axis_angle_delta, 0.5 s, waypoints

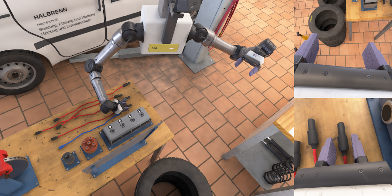R 348 -276 24, -30 72 -62, 92 39 0, 35. L 387 412 476, 45 -71 -55, -89 -36 -27, 94. Camera 1040 -337 1263, -52 16 -84, 12 99 11

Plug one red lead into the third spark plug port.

right position: 0.0 0.0 0.4; rotation: -0.48 -0.51 -0.71 0.1; gripper: 0.0
